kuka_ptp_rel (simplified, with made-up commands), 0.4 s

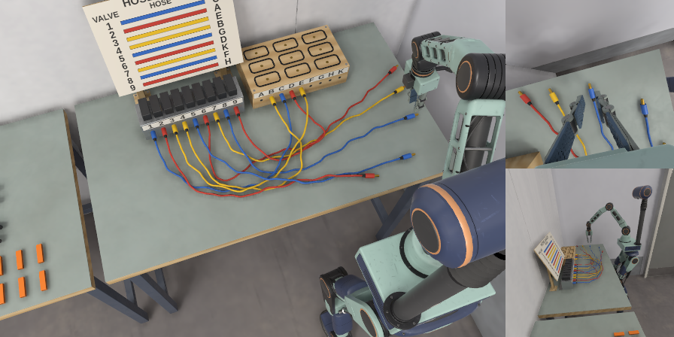R joints 23 32 3 102 -17 44 82, 492 -230 89, -1 -19 -98, -100 1 1, 26. Torso joints 381. Base. Camera -152 506 1295, 44 -12 -89, -32 -95 -3

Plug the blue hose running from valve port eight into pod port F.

PTP_REL {A1 0.01, A2 0.69, A3 -0.42, A4 0.26, A5 -0.23, A6 -0.84, A7 0.29}
